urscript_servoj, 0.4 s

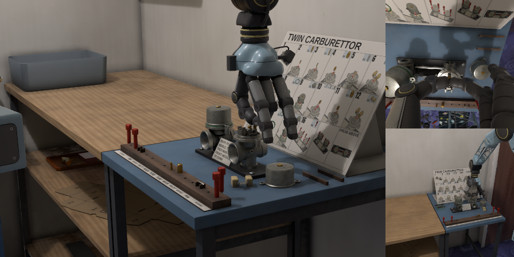R joints -20 44 -24 97 24 44 86, 760 35 905, 0 0 -100, -19 -98 0, 0, tips 0 -13 158, 30 95 176, 0 10 160, -30 96 176. Torso joints 509. Base. Camera -172 -953 1232, 59 77 -24, 79 -62 -3
servoj([-0.3464, 0.7618, -0.4180, 1.6936, 0.4164, 0.7739, 1.4925])
rq_move(255)
set_thumb([0.000, -0.013, 0.158])
set_index([0.030, 0.095, 0.176])
set_middle([0.000, 0.010, 0.160])
set_ring([-0.030, 0.096, 0.176])
set_torso([0.509])
set_base([0.000, 0.000, 0.0000])

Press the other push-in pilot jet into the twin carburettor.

servoj([-0.3496, 0.7570, -0.4216, 1.6926, 0.4125, 0.7811, 1.4959])
set_thumb([0.000, -0.006, 0.155])
set_index([0.030, 0.092, 0.177])
set_middle([0.000, -0.001, 0.155])
set_ring([-0.030, 0.092, 0.177])
set_base([0.000, 0.000, 0.0003])
